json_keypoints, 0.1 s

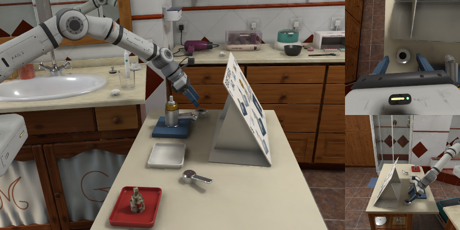R 838 241 74, 59 -13 -80, -21 -98 0, 76. Camera 589 -966 533, 11 91 -39, 99 -14 -4
{"arm": {"points": [767.3, 256.5, 170.4, 847.8, 288.2, 74.2, 827.3, 194.1, 74.3]}}

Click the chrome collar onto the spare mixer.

{"arm": {"points": [779.7, 254.2, 142.1, 859.8, 284.0, 45.8, 839.5, 192.9, 45.9]}}
